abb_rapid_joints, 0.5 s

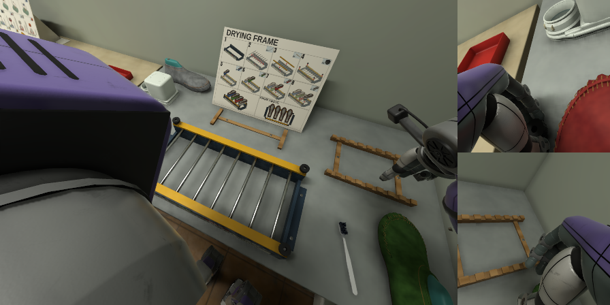R joints 74 33 -53 118 26 -115 83, 495 -140 195, 0 1 -100, 86 -51 -1, 33, tips 15 23 124, 24 71 126, 6 71 125, -10 40 66. L joints -15 62 33 48 90 -34 -19, 204 778 16, 0 0 -100, -71 -71 0, 21, tips 15 -27 125, 24 -62 126, 6 -63 126, -10 -40 65. Torso joints 467. Base. Head 40 57. Camera 123 45 541, 41 35 -84, 65 -76 0
T_ROB_R: MoveAbsJ [73.7,33.0,-53.5,118.2,26.0,-115.3,83.0], vmax, fine, tool0;
T_ROB_R: g_MoveTo 32.5;
T_ROB_R: Set_thumb [15.2,23.0,124.1];
T_ROB_R: Set_index [23.9,70.5,125.5];
T_ROB_R: Set_middle [6.5,70.6,125.1];
T_ROB_R: Set_ring [-9.9,40.2,66.0];
T_ROB_L: MoveAbsJ [-15.2,62.3,32.8,47.8,89.8,-34.5,-18.7], vmax, fine, tool0;
T_ROB_L: g_MoveTo 20.5;
T_ROB_L: Set_thumb [15.0,-27.2,124.9];
T_ROB_L: Set_index [23.8,-62.0,125.7];
T_ROB_L: Set_middle [6.4,-63.4,125.8];
T_ROB_L: Set_ring [-9.9,-40.5,65.5];
Set_torso [466.8];
Set_base [0.0,0.0,0.0];
Set_head [40.2,57.3];

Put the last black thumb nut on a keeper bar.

T_ROB_R: MoveAbsJ [73.7,33.0,-53.5,118.3,26.0,-115.3,83.1], vmax, fine, tool0;
T_ROB_R: g_MoveTo 32.8;
T_ROB_R: Set_thumb [15.4,23.2,124.1];
T_ROB_R: Set_index [23.2,70.9,125.5];
T_ROB_R: Set_middle [6.4,70.6,125.0];
T_ROB_R: Set_ring [-9.9,40.0,65.6];
T_ROB_L: MoveAbsJ [-20.2,62.8,36.5,51.1,89.1,-35.1,-15.6], vmax, fine, tool0;
T_ROB_L: g_MoveTo 4.4;
T_ROB_L: Set_thumb [15.6,-42.8,120.6];
T_ROB_L: Set_index [23.2,-55.8,123.5];
T_ROB_L: Set_middle [6.1,-55.6,122.9];
T_ROB_L: Set_ring [-9.9,-40.5,59.8];
Set_base [-0.1,0.0,0.0];
